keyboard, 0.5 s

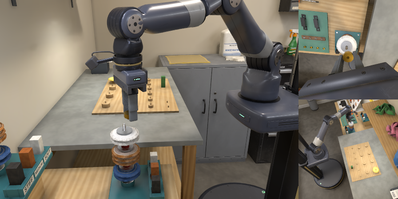R -54 252 564, -1 100 0, -42 -1 91, 31. Base. Camera 1302, -1 36 93, 100 2 0

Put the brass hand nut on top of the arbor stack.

> a12 f15 s6 x31
